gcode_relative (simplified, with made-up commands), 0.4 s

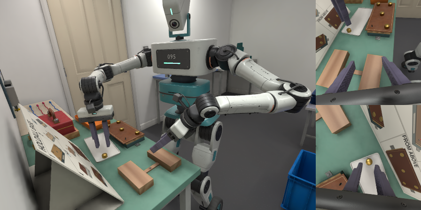R 554 -88 888, 0 0 -100, 70 -72 0, 34. L 433 126 902, 12 -70 -71, -99 -17 0, 76. Base. Camera 874 517 1281, -71 -62 -34, -63 77 -7

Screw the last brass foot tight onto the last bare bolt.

T1 G91 G1 X1.4 Y-0.3 Z0.0 A0.1 B0.1 C1.8 S33.6
